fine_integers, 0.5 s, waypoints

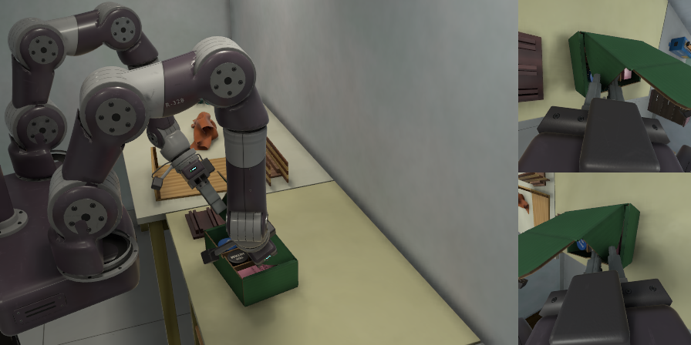R 384 -130 134, 36 55 -75, 18 -83 -52, 17. L 399 67 135, 29 -59 -75, -27 -80 53, 17. Base. Camera -67 -955 821, 44 77 -47, 86 -51 -4
38440,-13007,13384,-24989,-895,-5464,1750,39903,6721,13459,24702,-2232,4917,1736,0,0,0

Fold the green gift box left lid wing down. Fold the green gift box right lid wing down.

38043,-13156,12478,-24882,-979,-6050,1650,39471,6723,12465,24642,-2393,5394,1568,17,3,0
